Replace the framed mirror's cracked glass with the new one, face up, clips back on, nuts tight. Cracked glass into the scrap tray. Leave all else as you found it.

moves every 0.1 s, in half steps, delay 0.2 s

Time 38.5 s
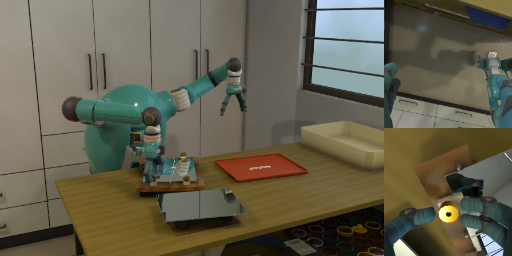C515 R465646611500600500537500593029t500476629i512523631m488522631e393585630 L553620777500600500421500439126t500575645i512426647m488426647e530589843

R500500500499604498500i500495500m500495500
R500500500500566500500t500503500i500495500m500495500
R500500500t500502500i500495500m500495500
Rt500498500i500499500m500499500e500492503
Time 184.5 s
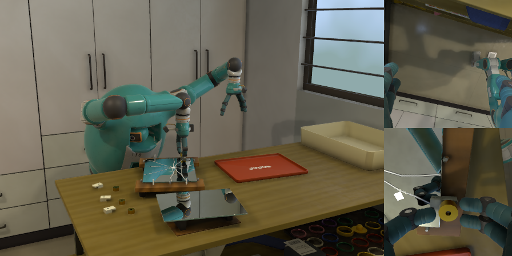C515 R490646682500600500493500600025t500478629i512521631m488521631e428586639 L553620777500600500421500439126t500575645i512426647m488426647e530589843

Rt500498500i500498500m500498500
Rt500502498i500497498m500498498
Rt500508495i500493496m500494496
R500500500500492500500t500509495m500493496
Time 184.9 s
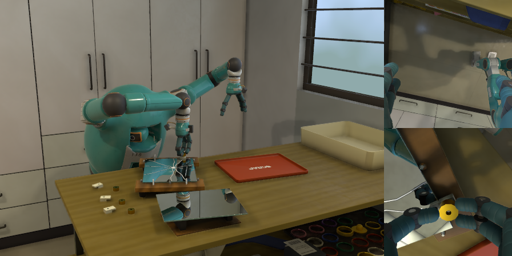C515 R490646682501600500532500595019t500480629i512516631m488516631e428584639 L553620777500600500421500439126t500575645i512426647m488426647e530589843

R500500500498454501500t500504498i500496498m500497499
R500500500498412501500t500507497i500493497m500494498
R500500500498392501500t500508496i500492496m500493497
R500502500500388500500t500510496i500491496m500492497
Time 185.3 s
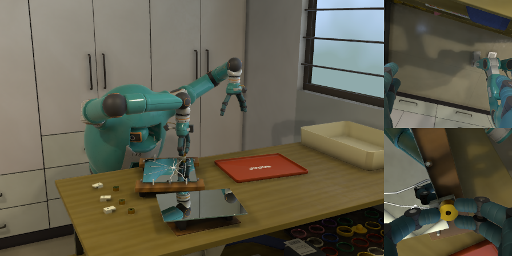C515 R490646682500600500510500600016t500482628i512515630m488515629e428584639 L553620777500600500421500439126t500575645i512426647m488426647e530589843

R500502500500388500500t500510495i500490495m500491496e500510497
R500502500498388501500t500512494i500489495m500490496
R500502500498388501500i500488495m500489495
R500502500500388500500i500489495
